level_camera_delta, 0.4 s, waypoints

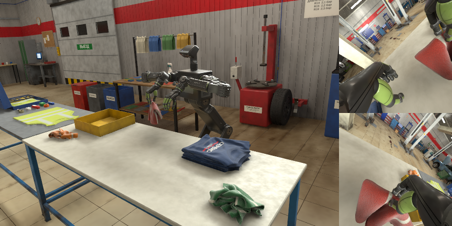R -171 474 1887, -9 100 -3, -91 -10 -40, 6, tips 17 32 125, 22 56 127, 1 51 128, -13 48 122, -27 49 110. L -33 490 1743, -14 99 -9, 83 17 54, 44, tips 15 -17 124, 21 -77 125, 4 -77 125, -13 -77 122, -28 -80 109. Base. Camera 729, -2 29 96, 100 6 0

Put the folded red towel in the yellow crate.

R500500500500500500494t502540481i497475489m505485492r501499499 L500500500500500500501t500500500i500500500m500501500r500501500l500501500 B518372585
